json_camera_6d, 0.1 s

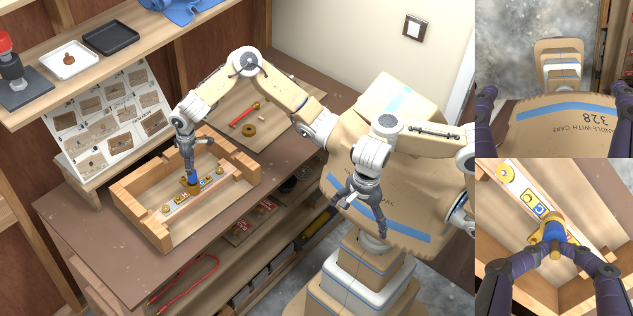R -155 33 1700, 4 68 73, -4 74 -68, 7, tips 0 -11 146, 0 12 146. L 301 149 1272, 5 68 74, -72 -49 50, 126, tips 0 75 146, 0 -74 147. Base. Camera 1446, -4 -67 -74
{"right": {"position": [-0.155, 0.033, 1.700], "rotation": [0.998, 0.003, -0.060, -0.043, 0.736, -0.676], "gripper": 0.007, "thumb": [0.000, -0.011, 0.146], "index": [0.000, 0.012, 0.146]}, "left": {"position": [0.301, 0.149, 1.272], "rotation": [-0.696, 0.550, -0.461, -0.716, -0.492, 0.495], "gripper": 0.126, "thumb": [0.000, 0.075, 0.146], "index": [0.000, -0.074, 0.147]}, "base": [0.000, 0.000, 0.000]}

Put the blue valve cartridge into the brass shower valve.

{"right": {"position": [-0.156, 0.034, 1.701], "rotation": [0.998, 0.003, -0.059, -0.042, 0.734, -0.677], "gripper": 0.000, "thumb": [0.000, -0.001, 0.142], "index": [0.000, -0.002, 0.140]}, "left": {"position": [0.301, 0.150, 1.271], "rotation": [-0.696, 0.551, -0.460, -0.716, -0.492, 0.495], "gripper": 0.126, "thumb": [0.000, 0.075, 0.146], "index": [0.000, -0.074, 0.147]}, "base": [0.000, 0.000, 0.000]}
